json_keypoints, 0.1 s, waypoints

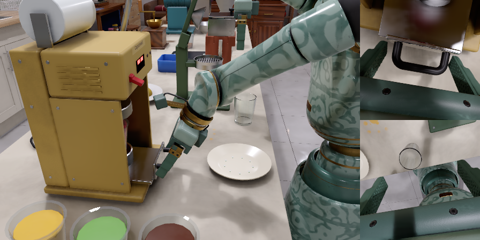R 407 64 255, 0 0 -100, 0 -100 0, 110. L 568 422 55, 50 -1 -86, 0 -100 1, 97. Camera 433 1000 455, 15 -88 -45, -99 -16 -2
{"right": {"points": [407.0, 64.3, 374.9, 406.8, 129.2, 254.9, 407.0, -0.8, 254.9]}, "left": {"points": [507.8, 422.7, 159.1, 568.0, 363.5, 55.7, 568.4, 480.3, 55.1]}}

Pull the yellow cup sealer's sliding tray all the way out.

{"right": {"points": [406.6, 64.5, 375.1, 406.5, 129.5, 255.1, 406.6, -0.5, 255.2]}, "left": {"points": [508.6, 423.3, 159.7, 567.7, 378.1, 55.8, 567.9, 466.1, 54.9]}}
